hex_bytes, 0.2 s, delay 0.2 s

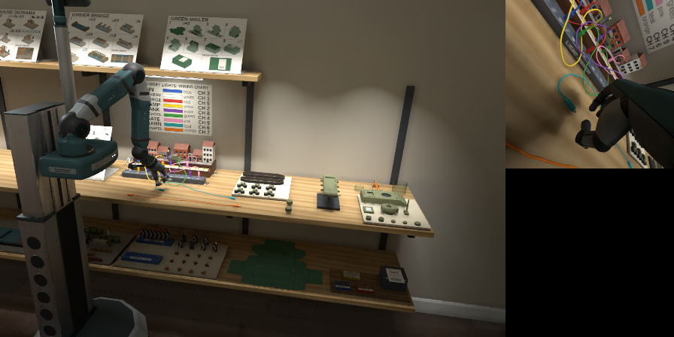R -425 775 1810, 28 95 -9, 30 0 95, 12, tips 18 28 106, 18 66 108, 6 44 74. Base. Camera 822, 1 35 94, 100 -4 0

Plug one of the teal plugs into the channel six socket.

800800813800800800DEF800800800800800800800800800800800800
